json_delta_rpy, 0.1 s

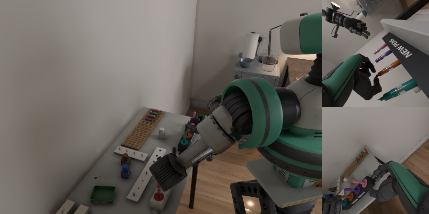R 584 25 104, -45 84 -30, 86 32 -40, 27, tips 15 26 124, 24 68 125, 6 67 125, -10 40 66, -22 39 60. L 466 208 124, 76 65 -1, -65 76 0, 7, tips 18 -31 107, 18 -62 108, 6 -44 73, -10 -41 63, -22 -40 57. Base. Camera -469 573 840, 82 -20 -54, -24 -97 0

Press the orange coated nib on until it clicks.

{"left": {"position": {"x": 0.0, "y": 0.0, "z": 2.0}, "ring": {"ring_x": 0.0, "ring_y": -0.1, "ring_z": 1.4}}}
